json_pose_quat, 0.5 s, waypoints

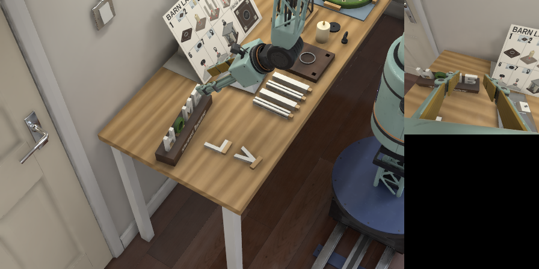R 588 421 957, 74 12 -66, 15 -99 0, 77. Base. Camera -193 1442 2334, 39 -47 -79, -83 -56 -7
{"arm": {"position": [0.588, 0.421, 0.957], "rotation": [0.032, -0.909, -0.070, -0.409], "gripper": 0.077}, "base": [0.000, 0.000, 0.000]}

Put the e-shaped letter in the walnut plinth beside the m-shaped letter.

{"arm": {"position": [0.583, 0.420, 0.975], "rotation": [0.033, -0.911, -0.069, -0.406], "gripper": 0.080}}
